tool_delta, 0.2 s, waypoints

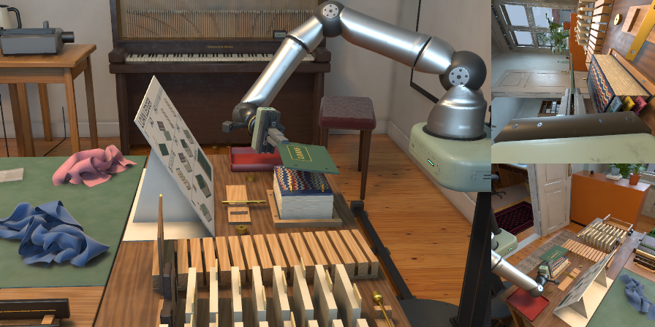R 91 437 1294, 39 5 -92, -14 99 -1, 4. Base. Camera 575, 0 35 94, 100 -1 0

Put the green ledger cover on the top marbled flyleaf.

R499534494506501515496 B500500500
